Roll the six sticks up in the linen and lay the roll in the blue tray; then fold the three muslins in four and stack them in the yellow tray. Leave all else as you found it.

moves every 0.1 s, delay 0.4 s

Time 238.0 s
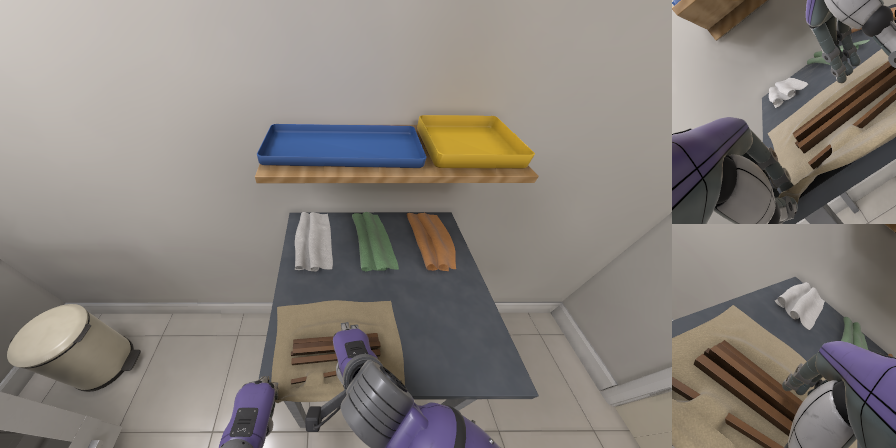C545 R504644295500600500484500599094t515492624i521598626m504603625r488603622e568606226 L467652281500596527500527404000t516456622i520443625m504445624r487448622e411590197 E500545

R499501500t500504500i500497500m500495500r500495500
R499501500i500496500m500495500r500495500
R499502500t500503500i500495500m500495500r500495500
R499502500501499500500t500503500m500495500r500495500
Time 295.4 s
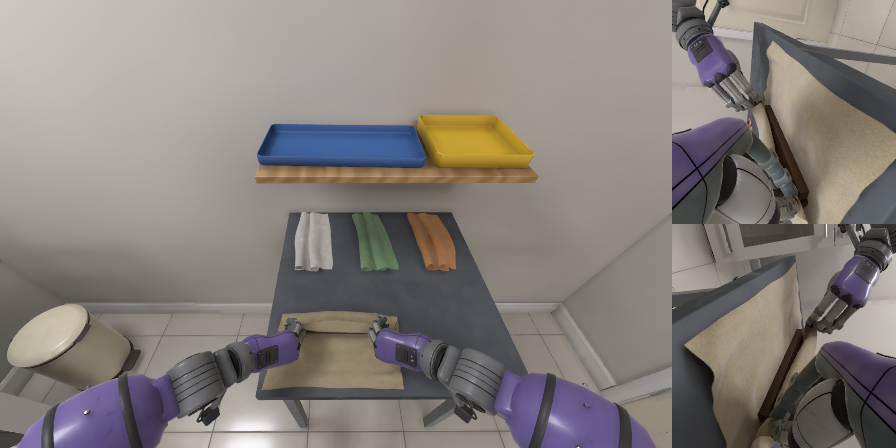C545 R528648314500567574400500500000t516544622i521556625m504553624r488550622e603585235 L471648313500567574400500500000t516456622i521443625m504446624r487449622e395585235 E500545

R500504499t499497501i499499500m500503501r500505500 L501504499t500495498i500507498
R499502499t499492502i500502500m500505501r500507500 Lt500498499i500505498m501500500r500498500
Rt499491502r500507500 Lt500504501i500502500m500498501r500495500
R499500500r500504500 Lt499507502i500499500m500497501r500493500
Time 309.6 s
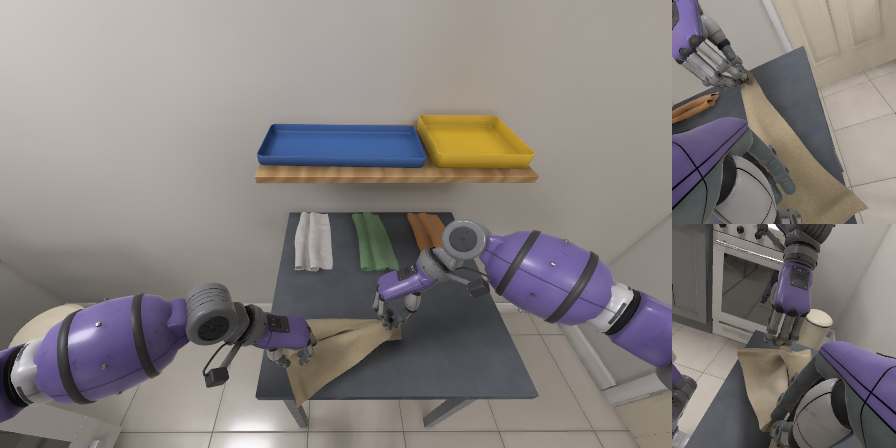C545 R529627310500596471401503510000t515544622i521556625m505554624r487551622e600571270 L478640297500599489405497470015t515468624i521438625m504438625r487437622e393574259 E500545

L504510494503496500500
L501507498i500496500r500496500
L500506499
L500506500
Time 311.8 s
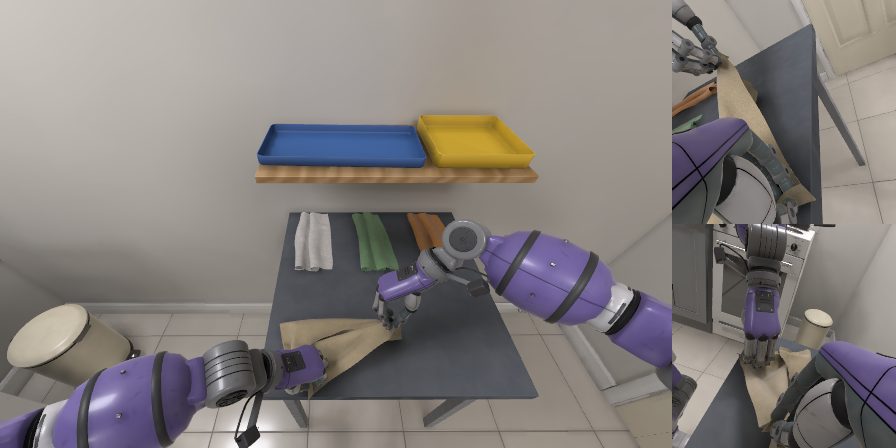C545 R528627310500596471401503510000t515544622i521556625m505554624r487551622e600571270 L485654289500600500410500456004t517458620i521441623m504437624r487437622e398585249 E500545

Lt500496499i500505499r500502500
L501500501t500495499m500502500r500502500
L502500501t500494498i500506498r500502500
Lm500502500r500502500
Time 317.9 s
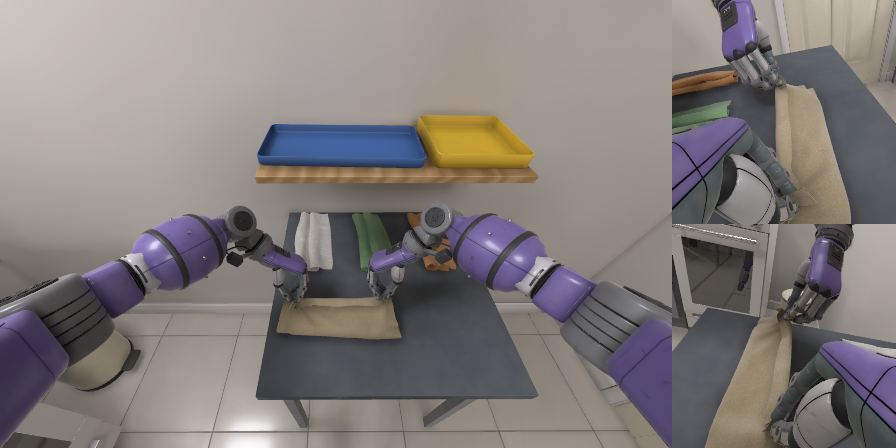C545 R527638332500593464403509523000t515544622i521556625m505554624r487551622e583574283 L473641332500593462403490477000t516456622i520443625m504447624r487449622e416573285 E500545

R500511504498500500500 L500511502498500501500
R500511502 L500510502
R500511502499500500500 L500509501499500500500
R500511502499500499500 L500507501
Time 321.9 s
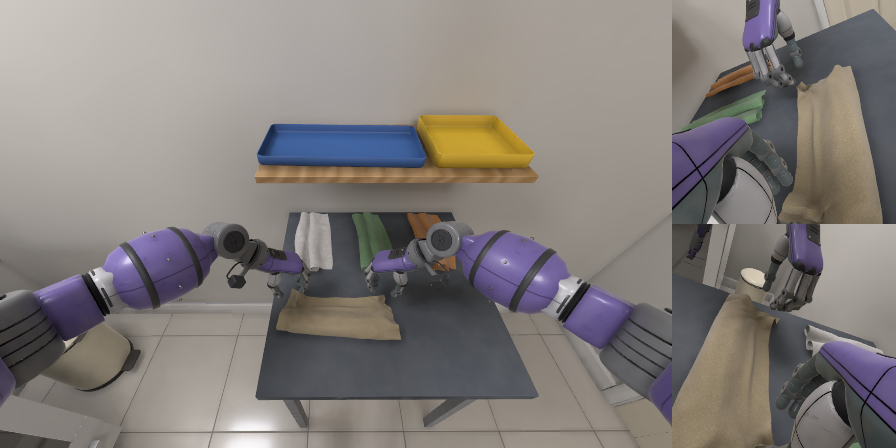C545 R529641338500599490409504540036t515521624i521572625m504572625r487572622e591575276 L471641337500599489409495459036t515478624i521428625m504428625r487427621e406571278 E500545

R502500489502512499500r500503500 L496500492502487501500t500504500i500496500m500496500r500496500
R503500486502515499500i500502500m500503500r500502500 L496500491502484501500t500502500i500498500m500498500r500498500
R503499485503516499500t500497500i500503500m500503500r500503500 L495500490503482501500t501504500i500496500m500496500r500496500
R503499484503516499500 L495500490503482501500t501502500i500498500m500498500r500498500
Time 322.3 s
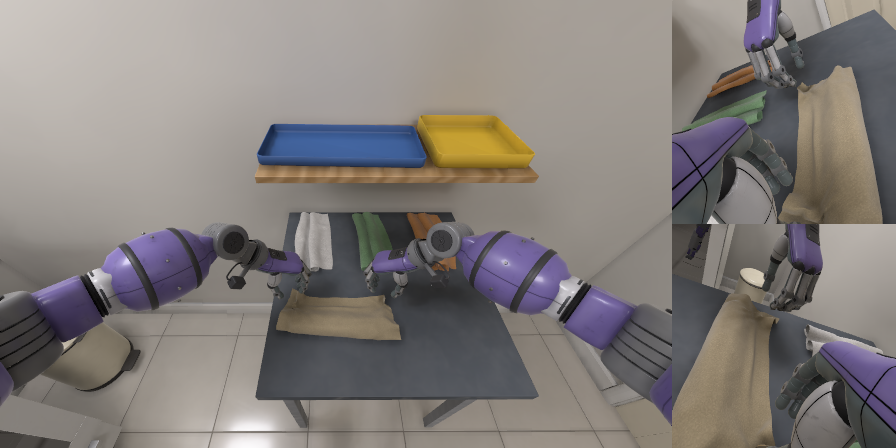C545 R529641337500599490409504542036t515521624i521572625m504572625r487573622e592575275 L471641336500599490410496457037t515479624i521427625m504427625r487427621e405571277 E500545

R503499484503517499500t501496500i500504500m500503500r500504500 L495499490503482501500t500505500i500495500m500495500r500495500
R503500485502517500500i500502500 L496499490503482501500t500502500i500498500m500498500r500498500
R503500485502516500500t500496500i500504500m500504500r500504500 L496500490503482501500t500506500i500494500m500494500r500494500
R503500484502517499500t500498500i500502500m500502500r500502500 L496500490503481501500t500502500i500498500m500498500r500498500
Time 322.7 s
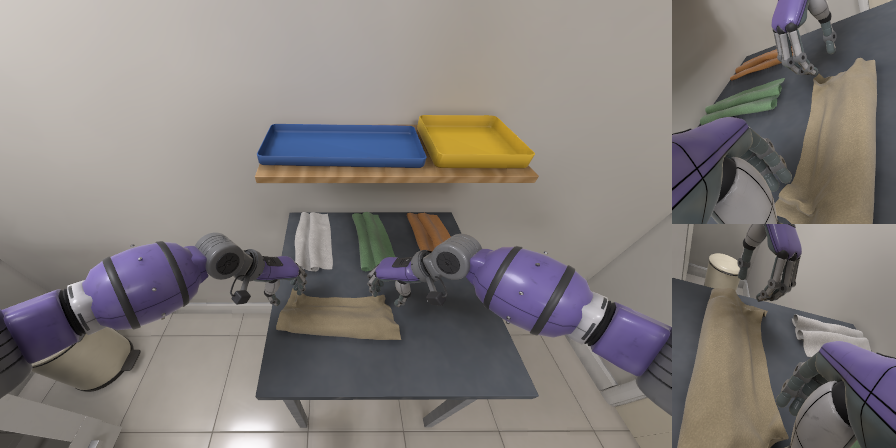C545 R530641332500600493419504559043t514518624i521576625m504576625r487576622e598575268 L469641333500600493421496439044t515482624i521424625m504424625r487423621e400571272 E500545

R502500486502517499500t500496500i500503500m500503500r500503500 L496502492502481501500t500505500i500496500m500496500r500496500e500510486
R502501488502517499500t500498500 L497505493501481500500i500497500
R502503492502517499500t500498500i500502500m500502500 L499507494501482500500
R501506494501517500500e494512489 L500510495501482500500m500499500
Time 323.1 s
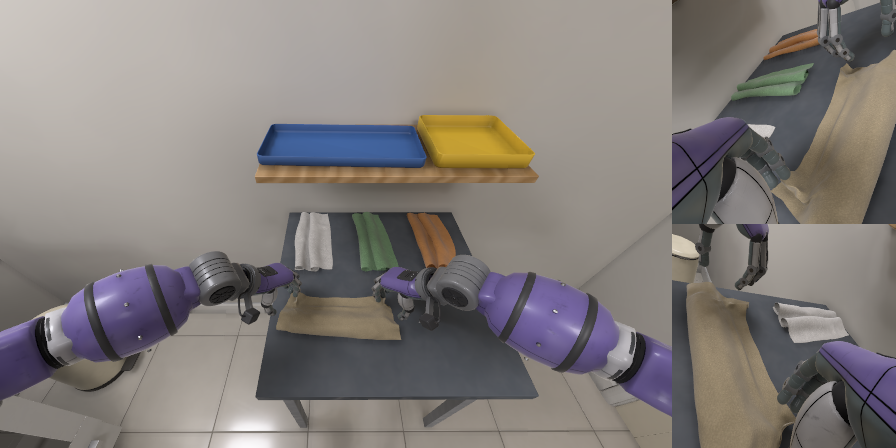C545 R531641327499600496434502575050t515515624i521579625m504579625r487580622e602577260 L468641329500600497437498422051t515486624i521420625m504420625r487419621e397574264 E500545

R500507496500517500500 L500511495500481500500
R500508496500517500500 L500511495500482501500
R499507497500516500500 L500509496500486501500
R500507497500516499500 L500506497500490500500
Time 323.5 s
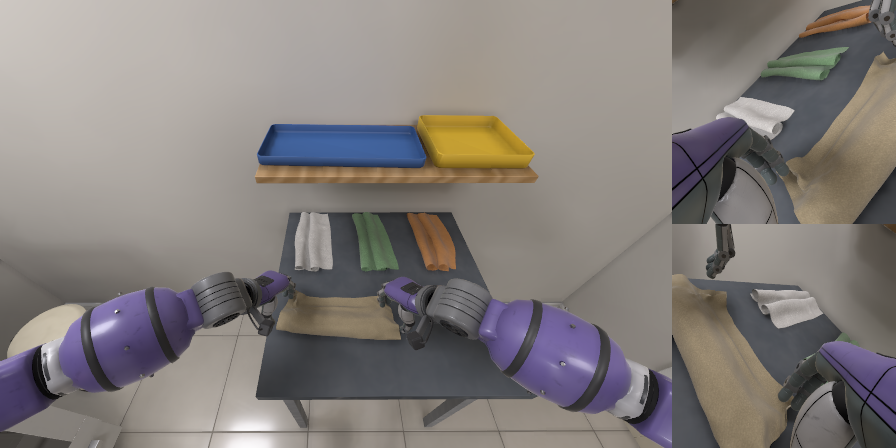C545 R533641321500600500457500590057t515511624i521582625m504583625r487583622e601582252 L466643326500600500463500407061t515491624i521415625m504415625r487415621e398579259 E500545

R500507497500517499500 L500503499500494500500
R500507497500517500500
R499507497500514500500
R500505498500510499500
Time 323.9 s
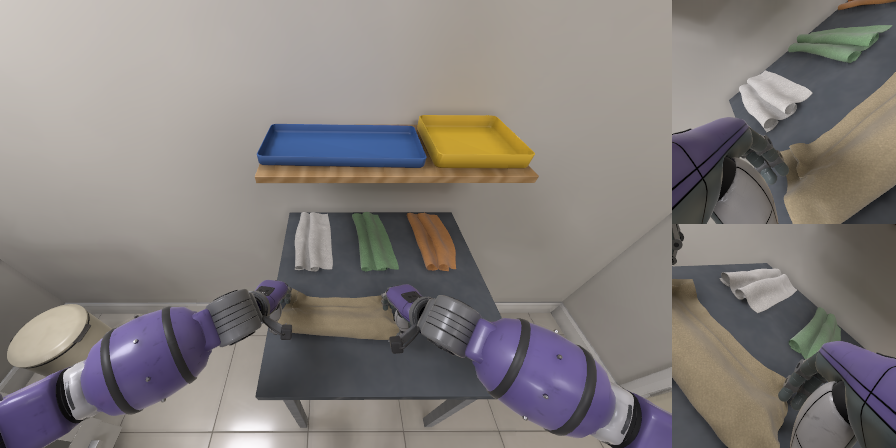C545 R533644319499600500480500598057t515511624i521583625m504583625r487583622e597587248 L466647324500600500487500401062t515492624i521415625m504415625r487415621e403586255 E500545

hold
hold
R500500500500500500500
hold
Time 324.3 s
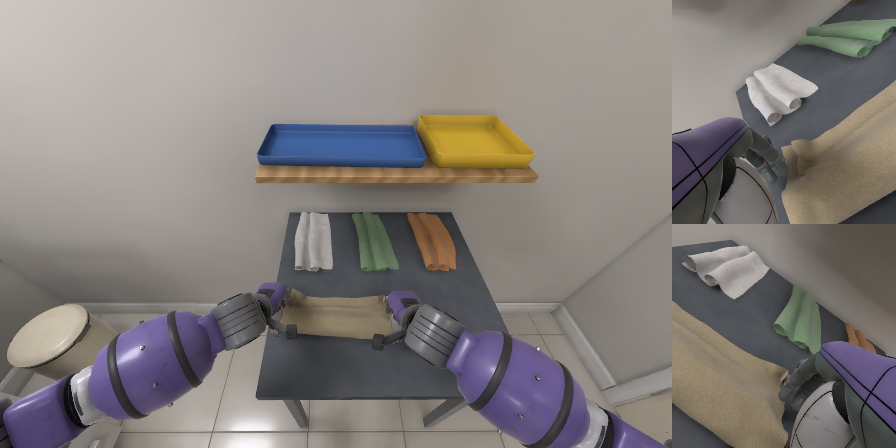C545 R533647318499600500503500600057t515511624i521583625m504583625r487583622e591593245 L466648324500600500493500400062t515492624i521415625m504415625r487415621e404588254 E500545

hold
R500502500 L500502500
R500504500 L500503500
R499505499 L501505500
R499505499 L500506500
R499506500 L500507500
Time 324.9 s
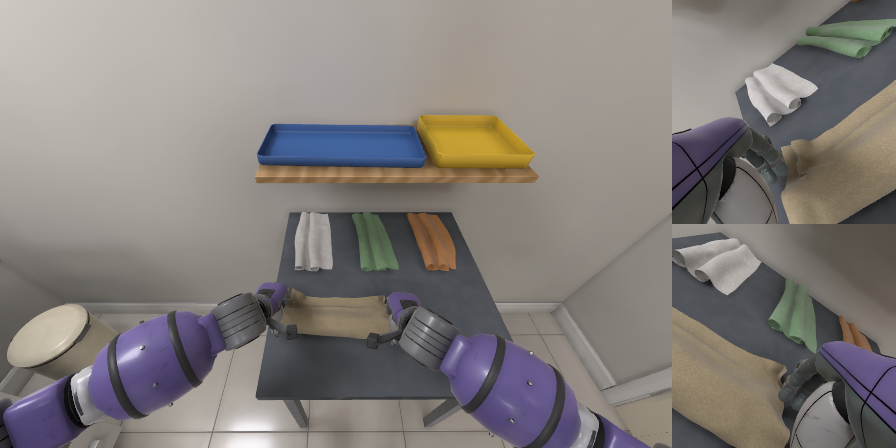C545 R533648318500600500508500600057t515511624i521583625m504583625r487583622e590594245 L466648324500600500493500400062t515492624i521415625m504415625r487415621e404587255 E500545

R499507500 L500506500
R499507500 L500506500
R499506500 L499506500
R500505500 L500506500
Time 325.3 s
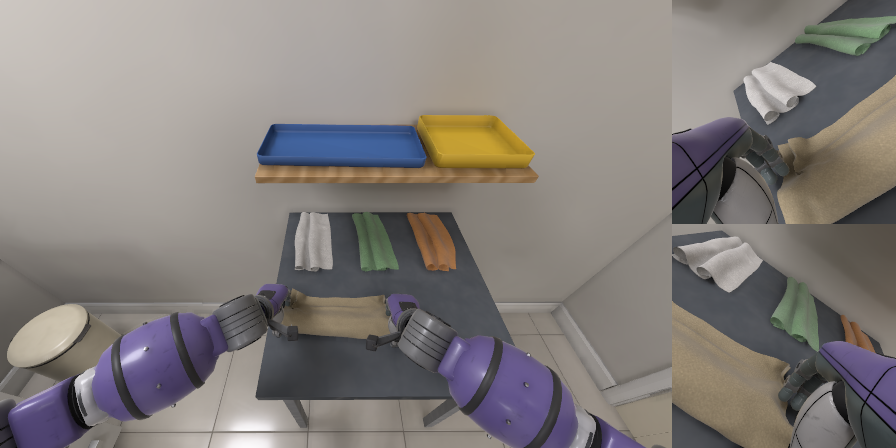C545 R532649318500600500508500600057t515511624i521583625m504583625r487583622e589595245 L466650324500600499493499400062t515492624i521415625m504415625r487415621e404588254 E500545

R500504500 L500504500
hold
hold
hold
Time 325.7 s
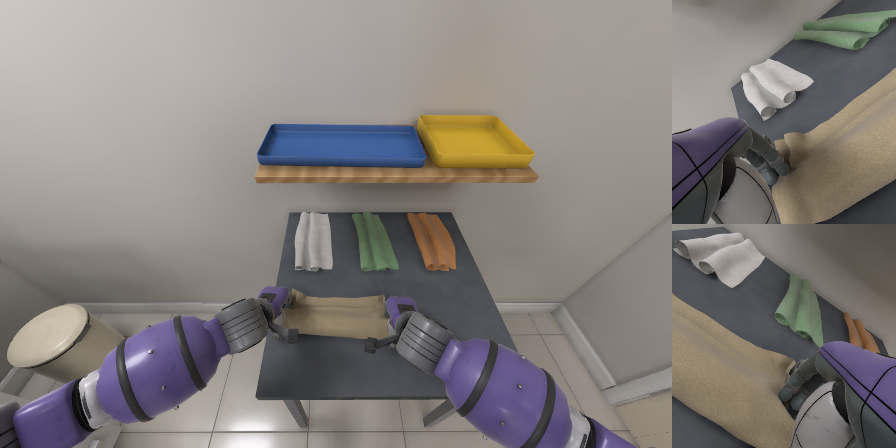C545 R532652318500600500508500600057t515511624i521583625m504583625r487583622e588595244 L466652324500600500493500400062t515492624i521415625m504415625r487415621e405589254 E500545

Rt500501500i500499500 Lt500499500m500501500r500501500
Rt500504500i500498500m500499500r500495500 Lt500497500i500501500r500504500
Rt500508500i500496500m500498500r500494500 Lt500491500i500504500m500502500r500505500
Rt500501500i500499500m501500500r500496500 Lt500497500m500503500r500502500
Rt500507500i500495500m500497500r500496500 L501500500t500493500i500504500m500503500r500504500
Rt500499500i500499500r500501500 Lt500502500i500502500r501500500
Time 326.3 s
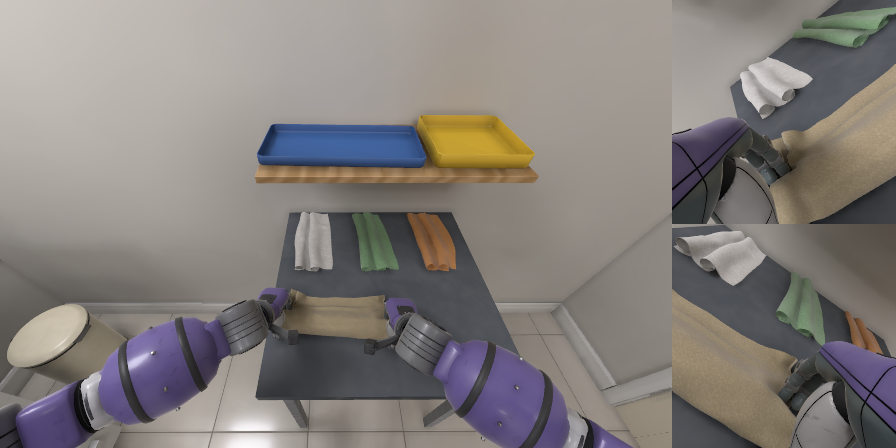C545 R532653318500600500508500600057t515511624i521583625m504583625r487583622e588596244 L466653324500600500493500400061t515491624i521415625m504415625r487415621e405589254 E500545

Lt500502500r500499500
Rt500499500i500499500m500498500r500501500 Lt500501500i500502500m500503500r500501500
R499500500t500504500i500497500m500499500r500495500 Lt500495500i500503500m500501500r500505500
Rt501510499i500494500m500498500 Lt500498500m500502500r500503500
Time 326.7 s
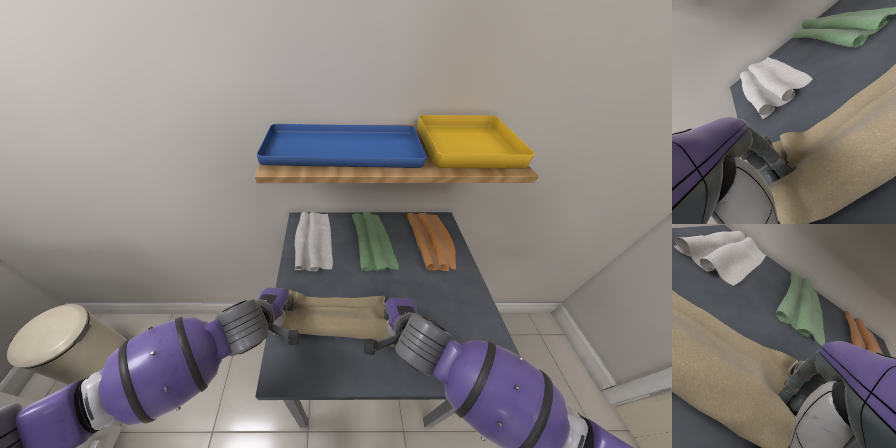C545 R532653318500600500508500600050t515516624i521580625m504582625r487578622e588596244 L466653324500600500493500400052t515485624i521418625m504418625r487419622e406589254 E500545

Rt500500501i500499500m500499500r500498500 Lt500497500i500502500m500502500r500505500
Rt500506499i500496499m500497499r500496500 Lt501489498i500507499m500505499r500504500
Rt500511498i500493499m500494499 Lt500498500i500502500m500501500r500502500
Rt501515497i499491499r500496500 Lt500491498i500506499m500503499r500503500
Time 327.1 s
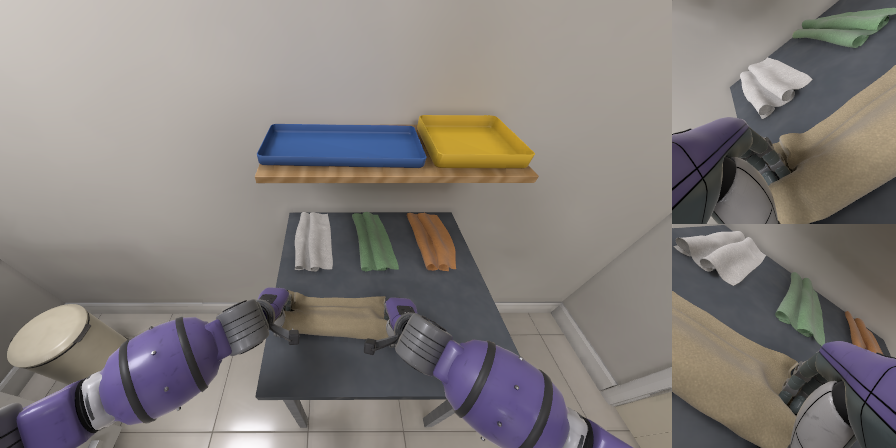C545 R532653318500600500508500600044t515518624i521577625m504579625r487576622e588596244 L466653324500600500493500400048t515484624i521421625m504420625r487423622e406589254 E500545

Rt501513497i499492499m500495500r500497500 Lt501485497i500510499m500506499r500504500
R499500500t500507499i500494499m500495500r500496500 Lt501482496i500511498m500507499
Rt500501500i500497500r500495500 L501500500t501485496i500510498m500507499r500504500
Rt500498501r500495500 Lt500493499m500505500r500505500
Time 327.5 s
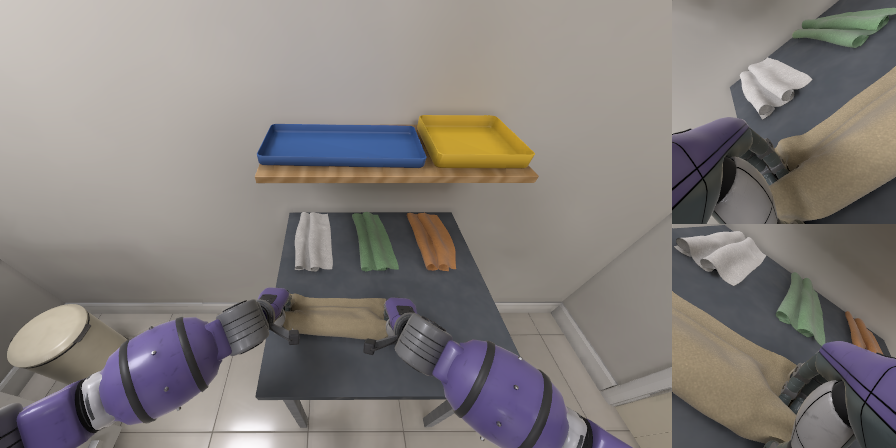C545 R532653318500600500508500600029t515528623i521570625m504574624r487571622e588596244 L466653324500600500493500400039t516478624i521425625m504424625r487426622e406589254 E500545

Rt500497501m500498500r500496499 Lt500500501i500502500r500505500
Lt499503502m500502500r500505500
Ri500499500r500498500 Lt499504502i500500501m500502500r500504500
R499500500t500503500i500498500m500498500 Lt500502501i500501501m500502500r500503500
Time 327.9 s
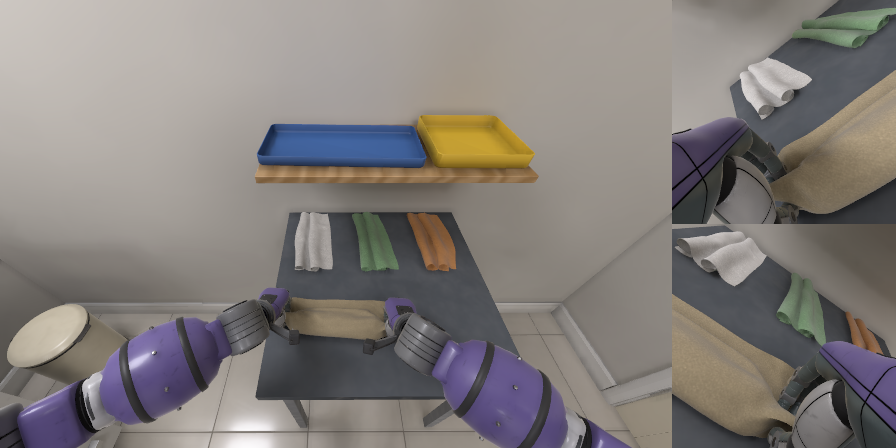C545 R531653318500600500508500600015t516536622i521564624m504568624r487566622e587596244 L467653324500600500493500400010t517459620i521438623m504432624r487431622e406589254 E500545

Rt501510497i500494498m500496499 Lr500502500
Rt501514495i500491498m500495499r500499500 Lt500496499i500503499m500503500r500502500
Rt501513495i500492498m500495499r500498500 Lt501491497i500506498m500504499r500502500
Ri500494498 L501500500t501489496i499507498m500504499
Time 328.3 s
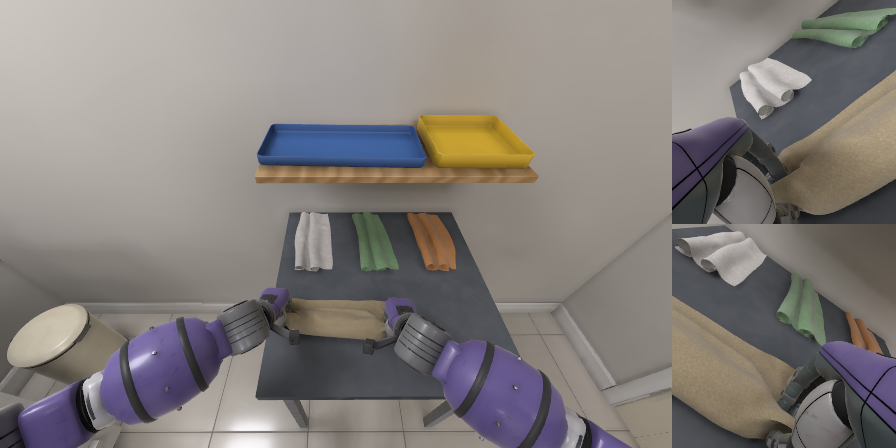C545 R531653318500600500508500600016t516534622i521563624m504567624r487563622e587596244 L467653324500600500493500400011t516462622i521438624m504435624r487437622e406589254 E500545

Rt501508498i500493498m500497500r500498500 Lt501490496i499507498m500504499r500502500
R499500500t501509497i500492498m500497500r500498500 Lt501491497i499507498
Rr500498500 Lt501491497m500502500
Rt500510496i499490497m500496499r500497500 L500501500t501490497i500509498m500502500r500502500
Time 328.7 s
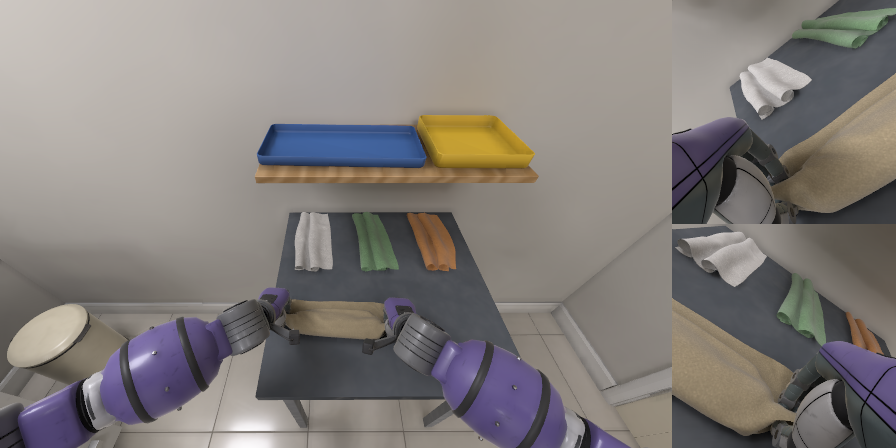C545 R531653318500600500508500600001t517544620i521558624m504561623r487561622e587596244 L467653324500600500493500400002t516457620i521442623m504439623r488440622e406589254 E500545

Ri499489497 Lt501490496m500502500
Rr500498500 Lt501489496i500511497m500503500r500502500
Rt501512495m501497499r500498500 L500501500r500502500
R499501500i499489496 Lt502489496i499512496m500502500r500502500
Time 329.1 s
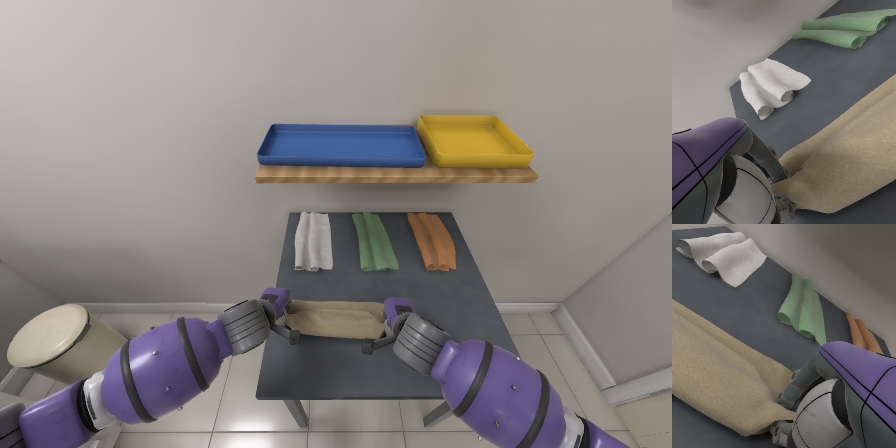C545 R531653318500600500508500600000t517544620i521559624m504559624r487558622e587596244 L467653324500600500493500400000t516456620i520441624m504442623r488441622e406590254 E500545

Lt502488495m500502500r500502500
Rm500497499r500499500 Li499513496r500502500
Rt501513495i500488495
Lm500502499
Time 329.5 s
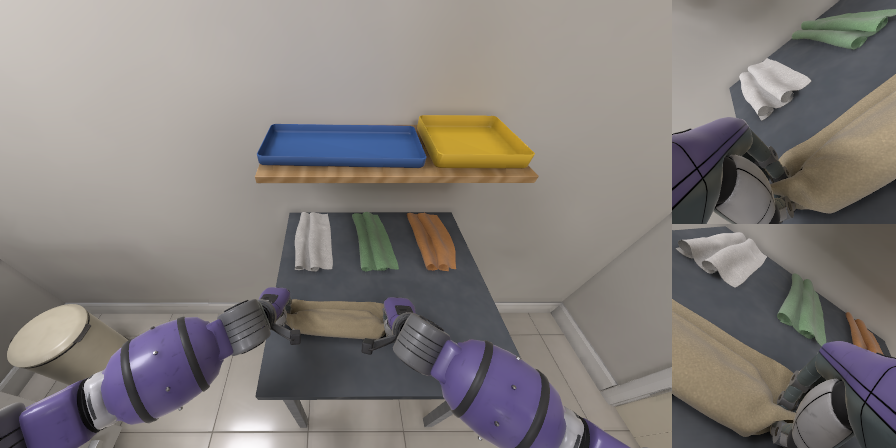C545 R531653318500600500508500600000t517544621i521558625m504557623r487556622e587596244 L467653324500600500493500400000t515455621i521441625m504445623r488444622e406590254 E500545

Rm500497499 Lt502487494i500514495r500501500
hold
L500501500r500501500
R500499501 L500500500
R500496501e503497503 L500497500
R500493501 L500495500t503487495
R500492500 L500492500
R500492500r500499500 L500491500m500502500e496496504
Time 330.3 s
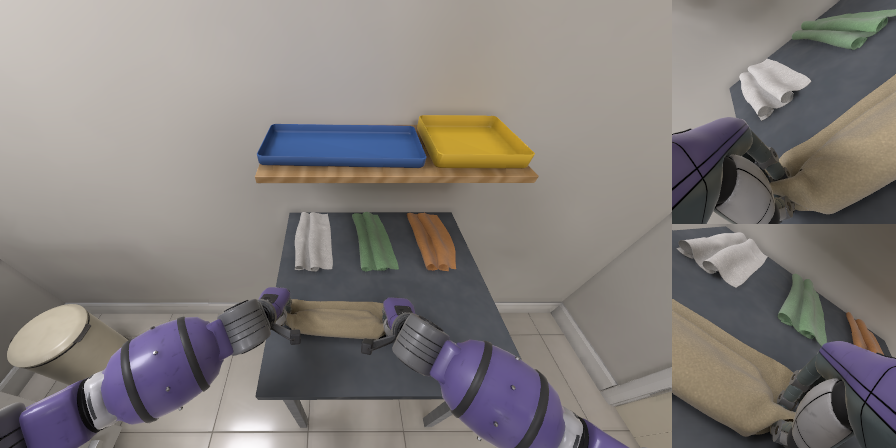C545 R531653318500600500508500600000t517545621i521559625m504557624r487554622e587596244 L467653324500600500493500400000t515454621i521442626m504447623r488447622e406590254 E500545

R500491501 L500491501r500501500
R500490502 L500491501t503487494
R500489502501500500500 L500490501501500500500t503486494i499515494
R500488503502499500500 L500489501502499500500m500502499
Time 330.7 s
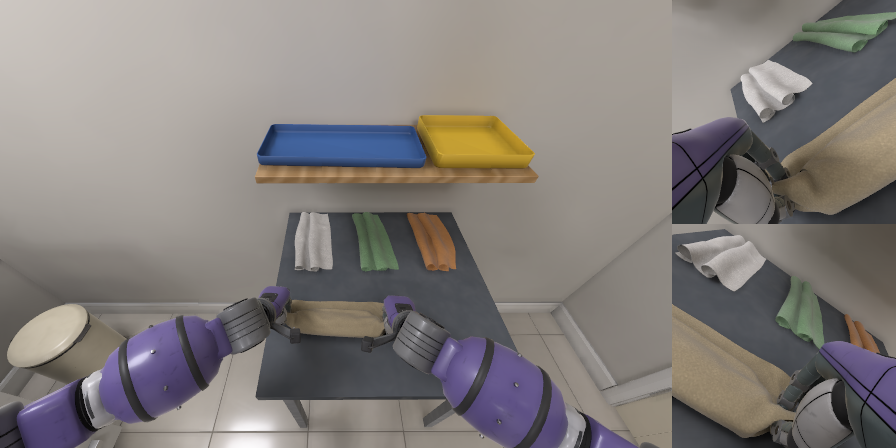C545 R531651318500600500508500600000t517545621i521559625m504557624r487554622e588595245 L467652324500600500493500400000t515454621i521442626m504447623r488447622e406589254 E500545

R500488504502499500500 L501488501502499500500
R500488505502499500500 L501488502502499500500
R500488505503499500500 L501487503503499500500r500501500
R500488504503499500500 L500487502503499500500
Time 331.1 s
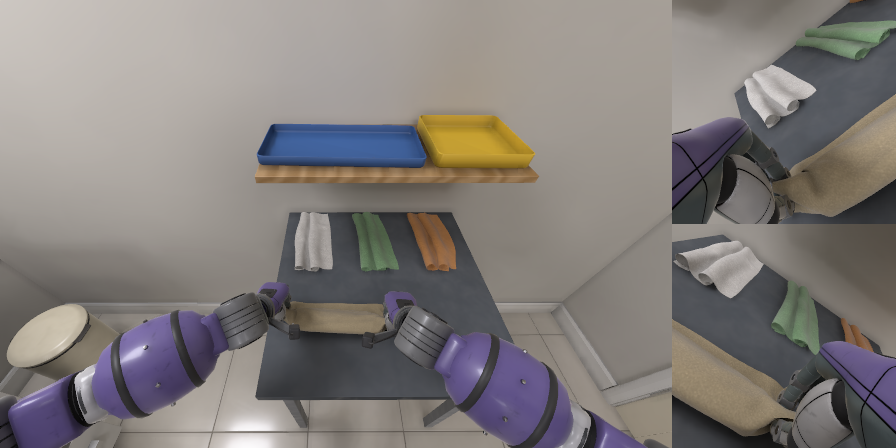C545 R531647318500600500507500600000t517545621i521559625m504557624r487553622e588595246 L467647324500600500493500400000t515454621i522442626m504447623r488448622e404588255 E500545

R500488504502499500500 L500488501
R500491503502499500500 L501491501502500500500
R501494502 L501493502
R501497501
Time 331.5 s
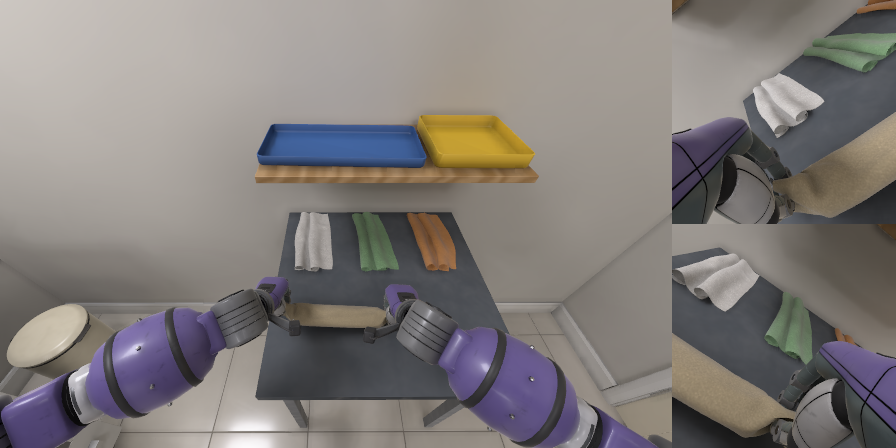C545 R531642320500600504506496600000t517545621i521559625m504557624r487553622e589594247 L468642325500600504494504400000t515453621i522442626m504447623r488449622e404587255 E500545

hold
hold
hold
hold
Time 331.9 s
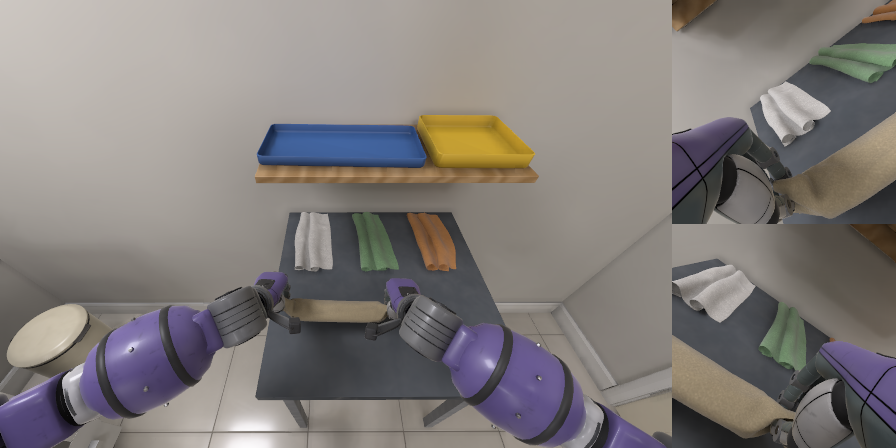C545 R531638322500600507505493600000t517545621i521559625m504557624r487553622e590593247 L468638325500600507495507400000t515453621i522442626m504447623r488449622e403587255 E500545

hold
hold
R500499500 L500499500
R500494503501500500500 L500495502501499500500
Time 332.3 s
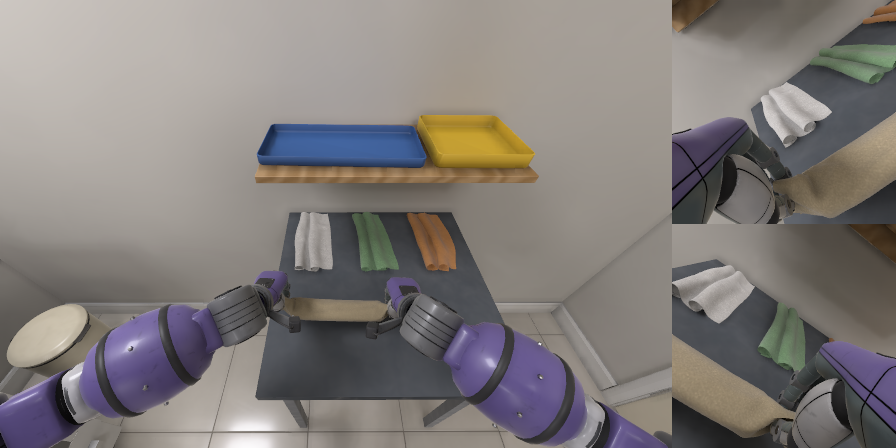C545 R531638322500600507505493600000t517545621i521559625m504557624r487553622e590593248 L468638326500600507495507400000t515453621i522442626m504447623r488449622e403587255 E500545

R500489507502500500500 L500489506502499500500
R501482511503499500500e503494510 L501482510503499500500
R502477514503499500500 L502477512503499500500
R502475515503499500500 L502475513503499500500e500493511
R501475515503499500500 L502474513503499500500e500493512
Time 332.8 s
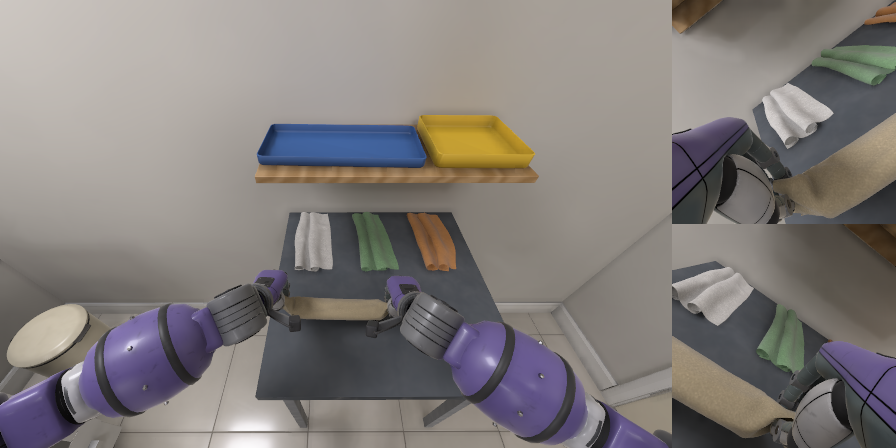C545 R531636323500600508505492600000t517545621i521559625m504557624r487553622e590593248 L468636326500600507496507400000t515453621i522442626m504447623r488449622e403587255 E500545

R501474515504499499500 L501474513504499500500
R502474515504498499500 L502474513504499500500
R502473514504498500500 L502473512504499500500
R502472512503499500500 L502472510503499500500
